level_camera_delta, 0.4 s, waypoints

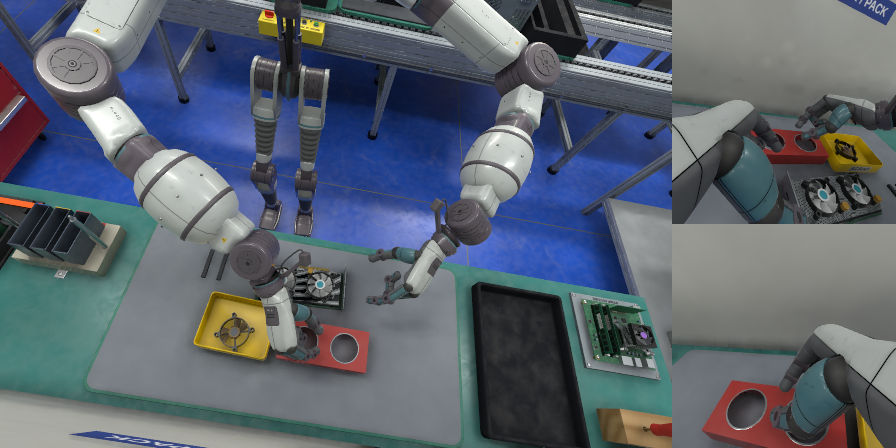R 49 794 131, 62 78 -8, -17 3 -99, 11, tips 21 36 153, 23 80 155, 8 54 93. L 185 751 269, -76 65 8, 10 0 99, 57, tips 22 -5 153, 21 -111 154, 9 -55 92. Camera 888, 11 87 48, 99 -12 0

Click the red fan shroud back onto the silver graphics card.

R504504494497496497501t500500500i500500500m500500500 L500501500500500500501t500500500i500500500m500500500
